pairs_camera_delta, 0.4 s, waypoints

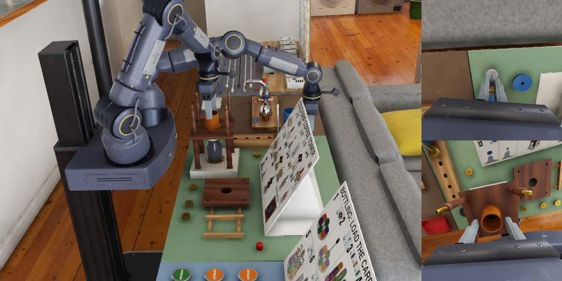R 2 -103 1725, 7 88 46, -21 47 -86, 61. L 393 -54 1901, 7 88 46, -21 47 -86, 11. Base. Camera 933, -7 -88 -46

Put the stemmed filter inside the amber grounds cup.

R: position x=+8 y=-13 z=-41 rotation rx=-1.0 ry=-11.3 rz=-5.9 grip=+19 | L: position x=-7 y=-84 z=-55 rotation rx=-0.2 ry=-0.1 rz=+0.2 grip=-10 | base forward=+0 left=+1 turn_left=+0.0
